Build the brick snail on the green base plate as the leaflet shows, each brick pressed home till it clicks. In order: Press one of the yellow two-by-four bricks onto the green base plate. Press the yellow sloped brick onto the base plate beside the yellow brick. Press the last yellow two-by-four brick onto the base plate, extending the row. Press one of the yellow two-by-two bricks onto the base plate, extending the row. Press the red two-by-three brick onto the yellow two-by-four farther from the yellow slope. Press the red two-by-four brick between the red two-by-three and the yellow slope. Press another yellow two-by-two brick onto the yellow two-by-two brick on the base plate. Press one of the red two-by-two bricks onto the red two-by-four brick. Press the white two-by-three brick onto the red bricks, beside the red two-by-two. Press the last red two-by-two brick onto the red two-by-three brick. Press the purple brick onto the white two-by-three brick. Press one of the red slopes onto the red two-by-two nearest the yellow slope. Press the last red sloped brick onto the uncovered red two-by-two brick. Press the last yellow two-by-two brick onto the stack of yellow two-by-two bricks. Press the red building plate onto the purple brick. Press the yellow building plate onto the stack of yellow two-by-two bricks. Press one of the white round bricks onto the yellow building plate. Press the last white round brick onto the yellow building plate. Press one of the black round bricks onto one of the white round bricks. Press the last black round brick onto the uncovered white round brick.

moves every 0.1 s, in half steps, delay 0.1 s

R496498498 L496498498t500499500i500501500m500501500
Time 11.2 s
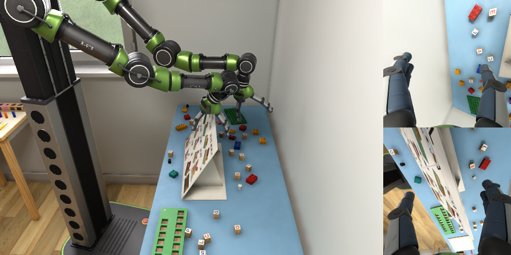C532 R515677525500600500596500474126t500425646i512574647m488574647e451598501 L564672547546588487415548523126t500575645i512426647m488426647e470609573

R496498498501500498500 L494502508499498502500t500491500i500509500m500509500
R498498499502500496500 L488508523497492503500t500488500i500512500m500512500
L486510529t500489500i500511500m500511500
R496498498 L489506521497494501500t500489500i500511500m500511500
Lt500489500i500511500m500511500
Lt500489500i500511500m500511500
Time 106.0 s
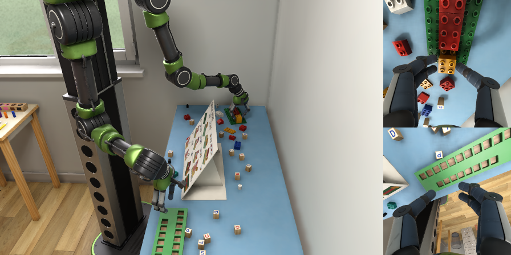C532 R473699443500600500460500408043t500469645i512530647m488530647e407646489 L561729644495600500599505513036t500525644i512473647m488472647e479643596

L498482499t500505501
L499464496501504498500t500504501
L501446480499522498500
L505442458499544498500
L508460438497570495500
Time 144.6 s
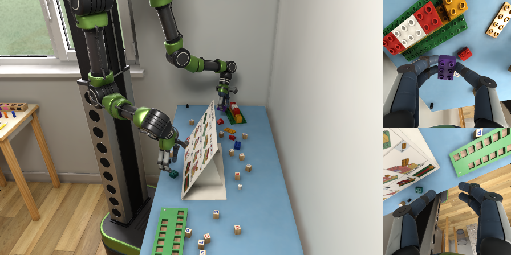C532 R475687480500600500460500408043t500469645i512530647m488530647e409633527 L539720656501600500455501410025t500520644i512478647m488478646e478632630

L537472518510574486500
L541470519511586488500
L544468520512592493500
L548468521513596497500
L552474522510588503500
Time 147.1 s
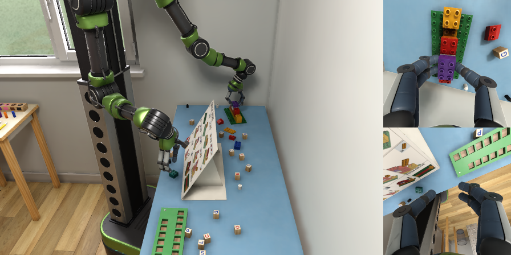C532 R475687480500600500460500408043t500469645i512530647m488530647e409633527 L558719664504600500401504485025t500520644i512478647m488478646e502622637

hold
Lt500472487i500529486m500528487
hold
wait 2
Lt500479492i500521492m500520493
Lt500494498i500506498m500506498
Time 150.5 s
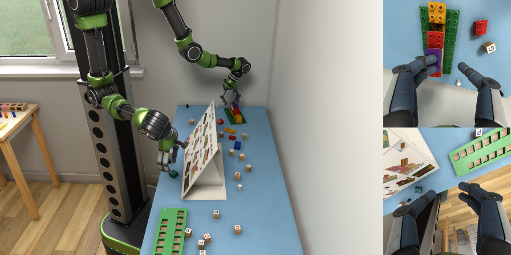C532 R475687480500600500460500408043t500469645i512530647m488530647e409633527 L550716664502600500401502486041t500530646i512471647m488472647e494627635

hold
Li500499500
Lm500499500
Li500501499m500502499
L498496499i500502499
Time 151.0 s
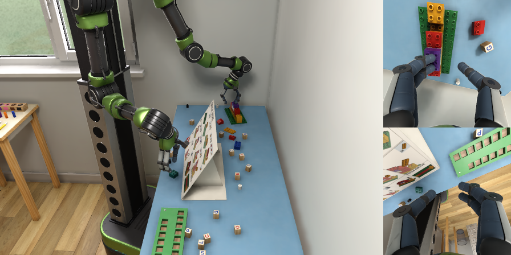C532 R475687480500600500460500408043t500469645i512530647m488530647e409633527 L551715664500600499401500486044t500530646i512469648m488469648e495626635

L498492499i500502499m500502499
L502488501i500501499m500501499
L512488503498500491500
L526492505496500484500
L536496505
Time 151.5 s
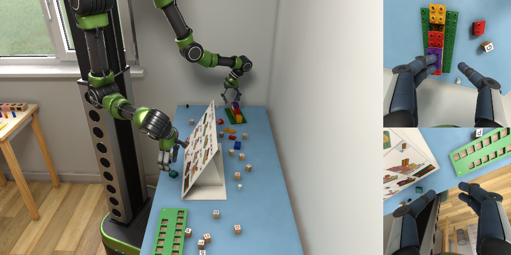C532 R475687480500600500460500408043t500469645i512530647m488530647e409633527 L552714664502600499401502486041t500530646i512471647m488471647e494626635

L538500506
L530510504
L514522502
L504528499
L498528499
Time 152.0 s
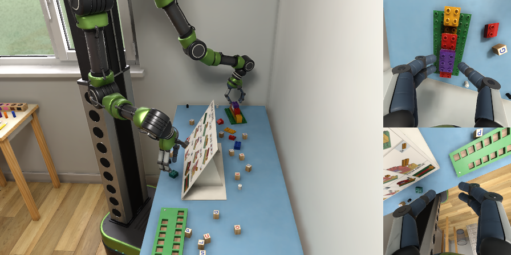C532 R475687480500600500460500408043t500469645i512530647m488530647e409633527 L558716665507600497401506486041t500530646i512471647m488471647e500624637

L498518499
hold
hold
Lt500495500i500505500m500505500
hold
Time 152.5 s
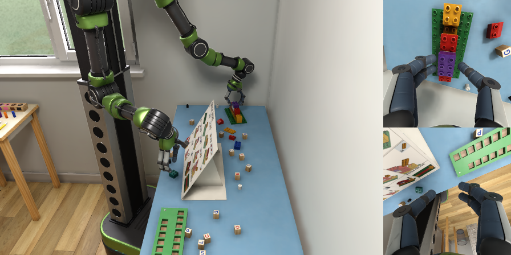C532 R475687481500600500460500408043t500469645i512530647m488530647e409633527 L558719665507600497401506486041t500530646i512471647m488471647e501623638

Lt500495500i500505500m500505500
Lt500495500i500505500m500505500
Lt500495500i500505500m500505500
Lt500495500i500505500m500505500
Lt500492497i500506498m500506498
Lt500479491i500516494m500516494
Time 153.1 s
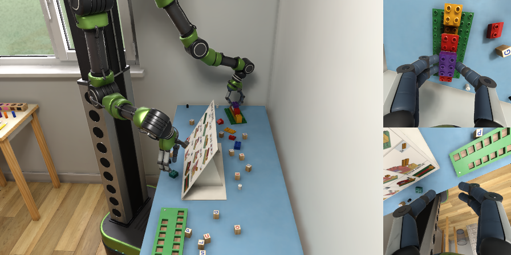C532 R475687480500600500460500408043t500469645i512530647m488530647e409633527 L558719665507600497401506486028t500523646i512478647m488478647e501623638

Lt500469483i500525489m500525489
Lt500467482i500526488m500527488
Li500527488
Lm500528488
Lt500469484
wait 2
L496492499501500498500
L494488498
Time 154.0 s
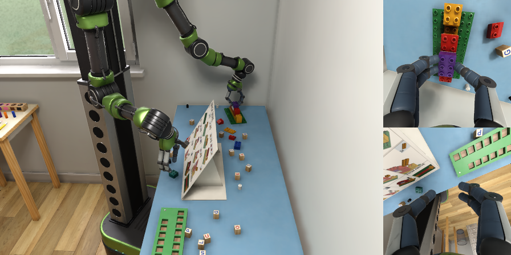C532 R475687481500600500460500408043t500469645i512530647m488530647e409633527 L558719665507600497401506486025t500520644i512478646m488478646e501623638

hold
L496496499501500498500
hold
L498500499
L498500499
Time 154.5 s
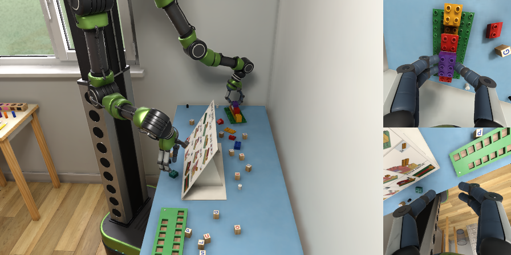C532 R475687480500600500460500408043t500469645i512530647m488530647e409633527 L558718665508600498401508486025t500520644i512478646m488478646e499624637

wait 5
L498496499
hold
hold
hold
L498494499503500505500
L498492501504498509500
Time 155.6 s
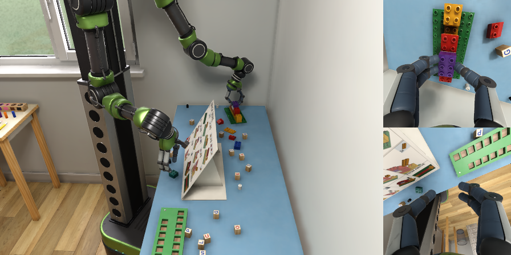C532 R475687481500600500460500408043t500469645i512530647m488530647e409633527 L558718665508600498401507486025t500520644i512478646m488478646e499624637

L499492502504498509500
L500496500502500507500
hold
hold
L496498499
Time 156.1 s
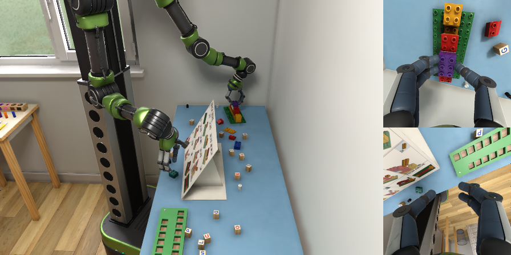C532 R475687481500600500460500408043t500469645i512530647m488530647e409633527 L558718666503600500401503486025t500520644i512478646m488478646e503622638

hold
hold
hold
L496494499502500501500
L494490498504500501500
hold
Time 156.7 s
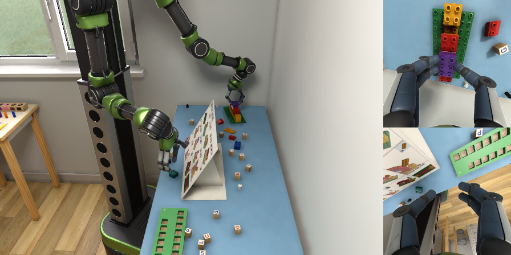C532 R475687481500600500460500408043t500469645i512530647m488530647e409633527 L557717665503600501401503486025t500520644i512478646m488478646e502622638

hold
hold
L498498499
Lt500470485i500528488
hold
hold
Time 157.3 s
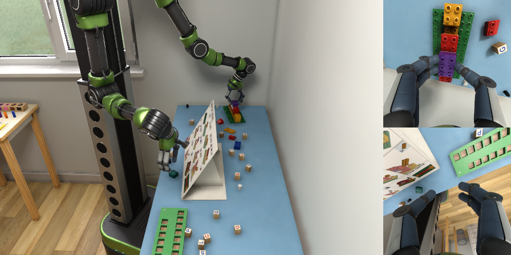C532 R475687481500600500460500408043t500469645i512530647m488530647e409633527 L557717665502600501401503486025t500520644i512478646m488478646e502623637

L496500501499500496500
L493502502497500495500
L491504504496500493500
L491504504496500493500
L491506502496500491500
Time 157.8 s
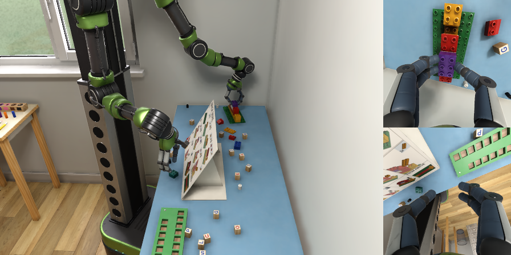C532 R475687480500600500460500408043t500469645i512530647m488530647e409633527 L556718666506600500401505486025t500520644i512478646m488478646e499624637

L493504502
L493504502498500493500
hold
hold
hold
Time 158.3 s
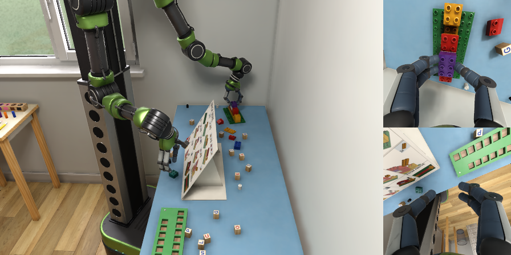C532 R475687481500600500460500408043t500469645i512530647m488530647e409633527 L556719666509600498401509486025t500520644i512478646m488478646e497625637

hold
hold
hold
L496500499
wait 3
L498500499t500484494i500515495m500515495
Lt500501500i500501500m500501500
Lt500501500i500499500m500499500
Lt500502500i500497500m500497500
Lt500503500i500496500m500496500
Lt500505500i500495500m500495500
Lt500506501
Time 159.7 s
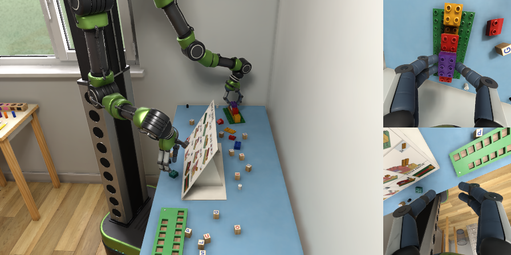C532 R475687480500600500460500408043t500469645i512530647m488530647e409633527 L556719666509600498401509486031t500524645i512475647m488475647e497625637

hold
L498496499
hold
hold
hold
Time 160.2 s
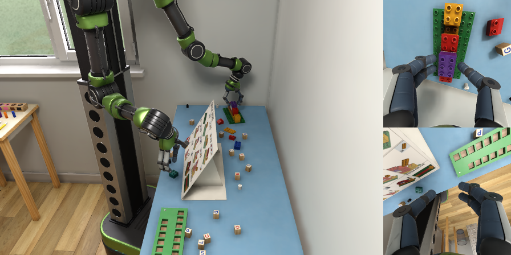C532 R475687480500600500460500408043t500469645i512530647m488530647e409633527 L556719666510600498401509486041t500529646i512471647m488471647e497625637

R494490484500508500500 L498480499501500498500t500501500
R488478466500518500500 L495462497501504496500
R481460437500538500500 L485446486505522497500
R475446415500554500500 L472442472506546502500
R471438399500566500500 L461464459504570509500
R469438399500566500500 L454492453502586517500
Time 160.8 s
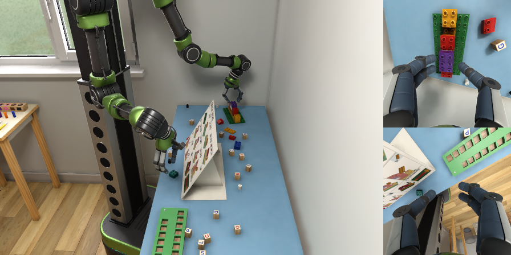C532 R473682473500600500446500416043t500469645i512530647m488530647e411633526 L554713665511599499401510496042t500530646i512471647m488471647e491628633

R473448414500554500500 L452516452496594522500
R479460437498538499500 L456530455493598525500
R487476463 L459536458487598526500
R492488481498510499500 L461538461485598525500
L459540460482598522500
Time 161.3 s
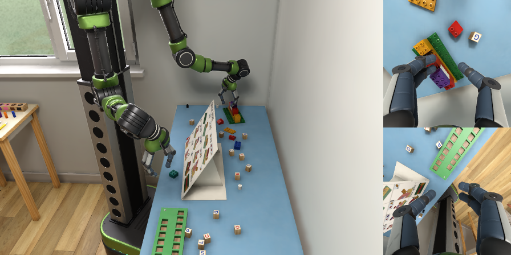C532 R469672457501600500420501440043t500469645i512530647m488530647e415634521 L545715655493600493420498560042t500530646i512471647m488471647e485631626

L457542460478598519500
L455542457478592515500
L459540458476584512500
L462536463479568509500
L470530472484550506500
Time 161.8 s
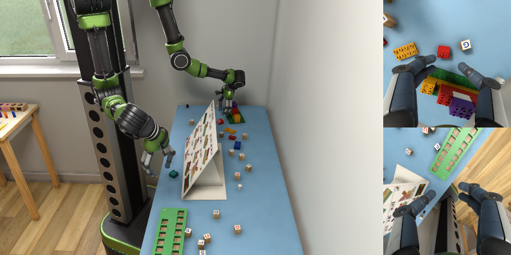C532 R469672456501600500420500441043t500469645i512530647m488530647e415634521 L537724647475596489471503596042t500530646i512471647m488471647e478632623

R499498502 L480520482
L490510491496514501500
hold
L496500499
hold
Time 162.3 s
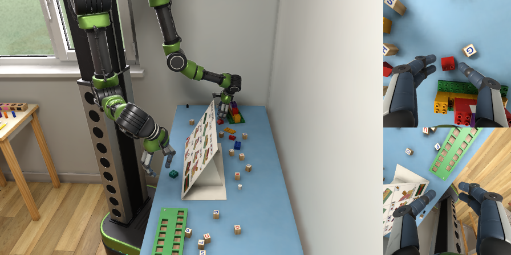C532 R469672456501600500420500441043t500469645i512530647m488530647e415634521 L533727644471595489488508599042t500530646i512471647m488471647e476633622

hold
L498508501
L499518502
L501528504
L499532502500502500500
L499530502
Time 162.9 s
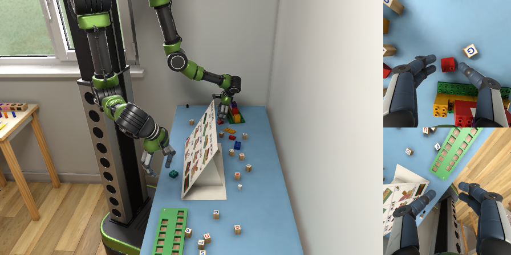C532 R469671456501600500420500441043t500469645i512530647m488530647e415634521 L533730644471595489488508599042t500530646i512471647m488471647e478632622

L499526502
L499522502
L499518502t500496500i500504500m500505500
L500514500t500488500i500512500m500512500
L498510499t500493500i500505500m500505500
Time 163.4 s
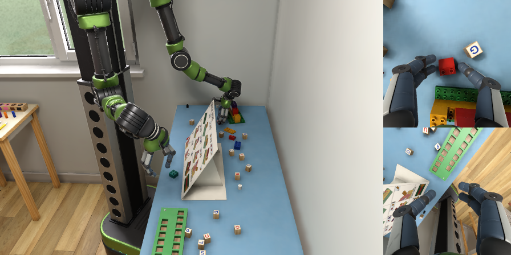C532 R469671456501600500420500441043t500469645i512530647m488530647e415634521 L534735644471595489489508599038t500528646i512473647m488473647e482631623

Lt500495499i500504499m500504499
Lt500492497i500506498m500507497
Lt500488495i500510497m500512496
hold
Lt500490497m500512497
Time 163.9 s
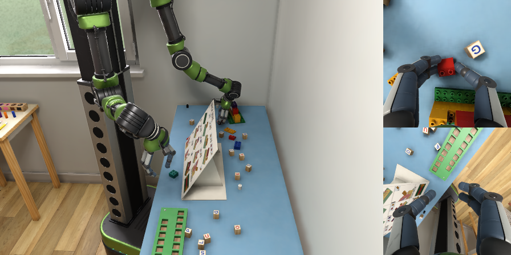C532 R469672456501600500420500441043t500469645i512530647m488530647e415634521 L534736644471595489489508599023t500520644i512483645m488478646e482631623

Lm500513496
Lm500514496
Li500501500
L498496501
L498480501501500498500
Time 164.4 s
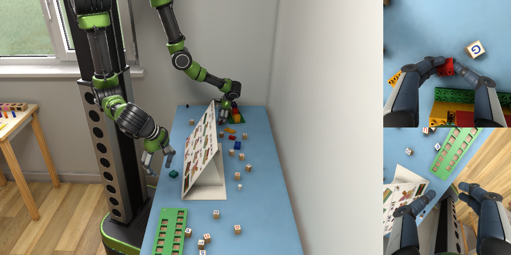C532 R469672456501600500420500441043t500469645i512530647m488530647e415634521 L534736644471595489489508599019t500519644i512488644m488477647e482631623

L498462501502498494500
L501442504509486488500
L504432509517470482500
L505436514524446477500
L506446516529426477500
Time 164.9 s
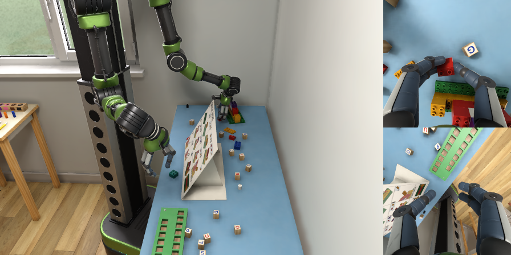C532 R469671456501600500420500441043t500469645i512530647m488530647e415634521 L534727645478597492480503598019t500519644i512488644m488477647e473633622

L508458519529412477500
L511466520527406474500
L511470521525404476500
L511474521521404475500
L511476521517402475500i500501500m500515496
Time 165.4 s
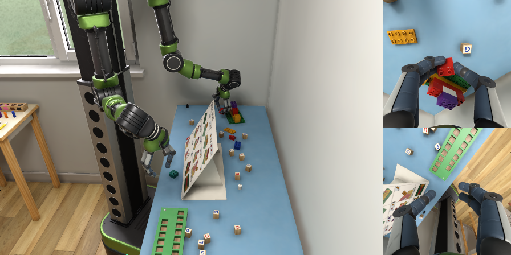C532 R469672456501600500420500441043t500469645i512530647m488530647e415634521 L537720649497600504428495569019t500519644i512488644m488477647e472633622

L511478521515402475500
L511480521510400476500
L510482523508400479500
L510482523506400479500m500516495
L512484524503400480500
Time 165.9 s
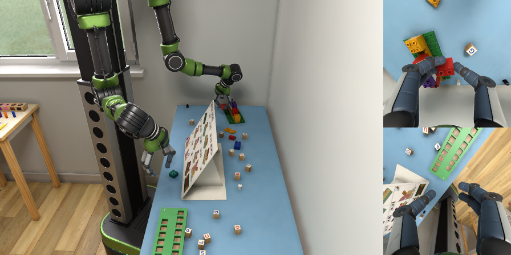C532 R469672456501600500420500441043t500469645i512530647m488530647e415634521 L540716653508599514401506508019t500519644i512489644m488477647e474633623

L511484521502400478500
L513484522502400478500
L511484521500400477500
L513486522499400479500
L511486521497400481500
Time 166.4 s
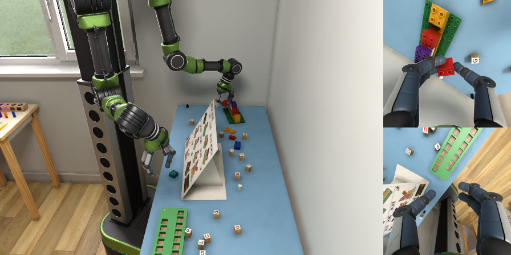C532 R469671456501600500420500441043t500469645i512530647m488530647e415634521 L543713657510597522420521444019t500519644i512489644m488477647e473633625

L513486522497400481500
L513486522497400481500
L513486522497400481500
L513486522498402483500
L513486522498402483500
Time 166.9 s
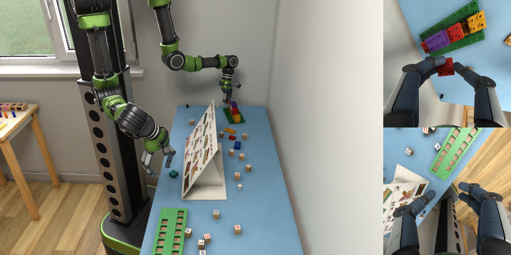C532 R469671456501600500420500441043t500469645i512530647m488530647e415634521 L546710662506596526477527407019t500519644i512489644m488477647e471633625

L514486524500400484500
L514486524500400484500
L516488525501400482500
L516488525503400482500
L518488527505402481500
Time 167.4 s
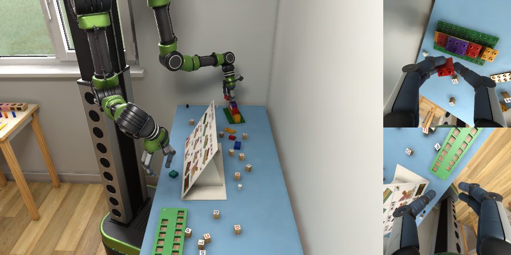C532 R469671456501600500420500441043t500469645i512530647m488530647e415634521 L549708667498596528544526414019t500519644i512489644m488477647e468633624

L517488529507402481500
L521490532508402477500
L522494533510404476500
L522506533510412476500
L521518530510424476500
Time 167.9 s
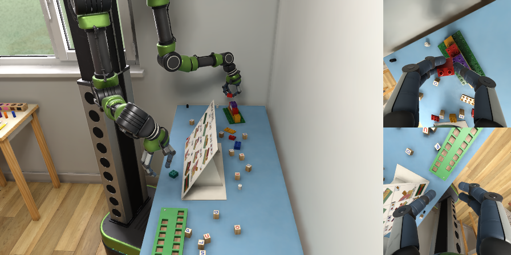C532 R469671456501600500420500441043t500469645i512530647m488530647e415634521 L552706672492595529588521456019t500519644i512489644m488477647e467634623

L516530525508448484500
L509534515t500492498m500517494
L504526507
hold
hold
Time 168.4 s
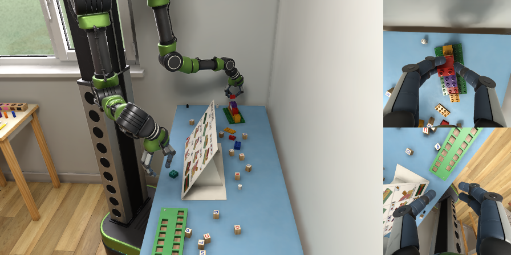C532 R469671456501600500420500441043t500469645i512530647m488530647e415634521 L555712677491595530599513490019t500520645i512489644m488478647e469633624

L498502499501500498500
hold
hold
hold
L497506503498502499500
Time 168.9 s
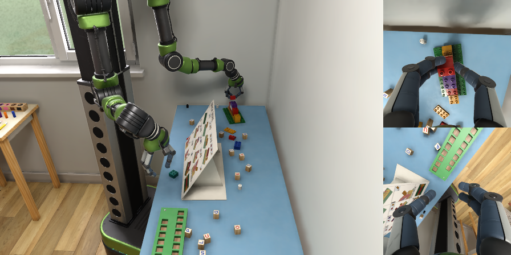C532 R469671456501600500420500441043t500469645i512530647m488530647e415634521 L556712677492595531599512490019t500520645i512489644m488478647e469633624

L497514505497504497500
L497522505
L498526501498504499500
L498526499
L499522498
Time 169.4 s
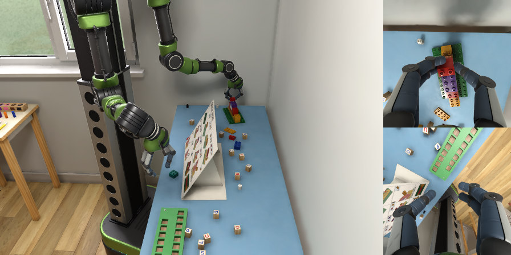C532 R469671456501600500420500441043t500469645i512530647m488530647e415634521 L555716677493595529599511488019t500520645i512489644m488478647e470633625

L499516498
L498510499
L498506499
L498504499
hold
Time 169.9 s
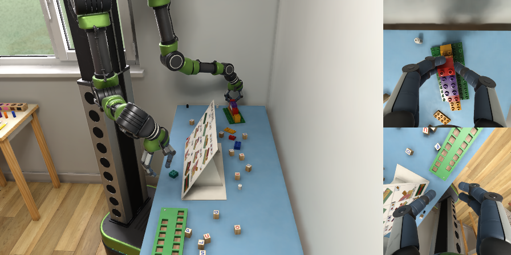C532 R469671456501600500420500441043t500469645i512530647m488530647e415634521 L555719677493595529599511488019t500520645i512489644m488478647e470633625

hold
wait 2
L498504499t500486496i500504499m500520493
L498510499501498502500t500485495i500505498m500521492
L498514499501498504500t500484495i500505498m500522492
L498514499t500488496i500503498m500517494
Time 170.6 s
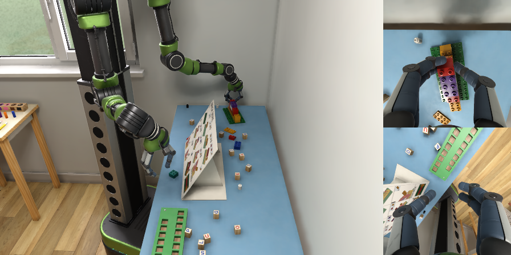C532 R469671456501600500420500441043t500469645i512530647m488530647e415634521 L555719677492595530599512488018t500519645i512491643m488478647e471633626

L496508499499500502500t500496499i500501500m500506499
L496498501497500495500t500502500i500498501m500499500
L494486500488502491500t500503500i500497501m500499500
L491476502477502486500t500504500i500495501m500498500
L485466502468502481500t500504500i500494501m500497500
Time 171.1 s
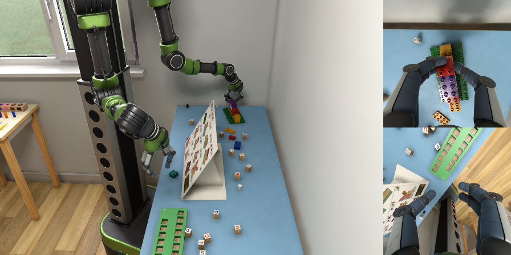C532 R469672456501600500420500441043t500469645i512530647m488530647e415634521 L555719677494596527599510488022t500521645i512490644m488475647e470633625

L476466504462502480500t500507501i500487502m500495500
L460476502462502480500i500487502m500497500
L451486499464502480500i500489502m500499500
L459496498475502485500
L475504500i500497501
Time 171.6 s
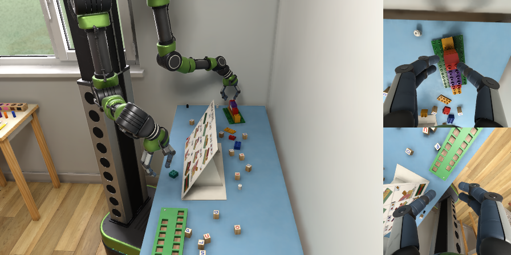C532 R469671456501600500420500441043t500469645i512530647m488530647e415634521 L550715677505600505599495486037t500528646i512476646m488472647e466634625

L488514499495500497500
L494520498i500499500
L496528499i500499500
R498500501 L498534499
L496538499t500499500
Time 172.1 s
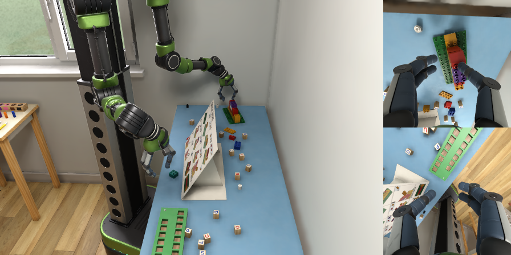C532 R468672456501600500420500441043t500469645i512530647m488530647e415634521 L548716676511599499598489486039t500529645i512473647m488472647e465633624

L496538499
L496538499t500502502
L496534499
L494516500
L494498500t500503504
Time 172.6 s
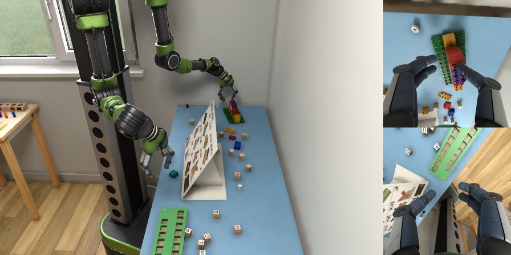C532 R468672456501600500420501441043t500469645i512530647m488530647e415634521 L548716676514599499598486486037t500526643i512473647m488472647e466633625

L494482500t500503504
L496472501t500503503
L498472501t500502501
Lt500499499
L498488499t500498498
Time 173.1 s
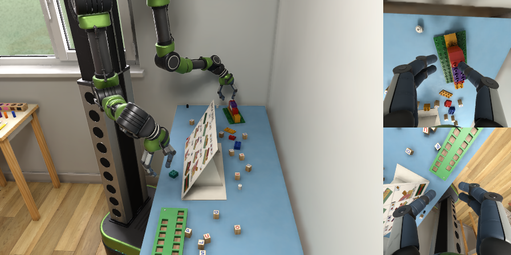C532 R469672456501600500420500441043t500469645i512530647m488530647e415634521 L548713677510600499599490486041t500530647i512473647m488472647e464634623

hold
hold
hold
hold
hold
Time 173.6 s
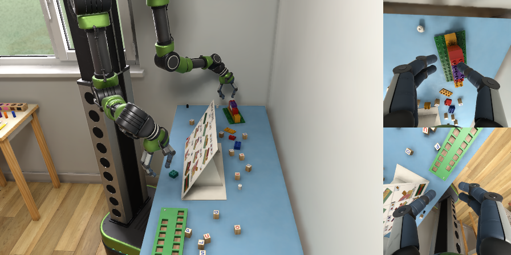C532 R469672456501600500420500441043t500469645i512530647m488530647e415634521 L548712676509600499599491486039t500528646i512473647m488472647e464634623

R498488508500502500500 L498484491500504500500t500502500i500498500m500499500
R497474518500506500500 L497470481500510500500
R498452531500512500500 L498470454502534499500
R499438543502520501500 L497480431504560499500
R500428548500522500500 L498492415506582500500
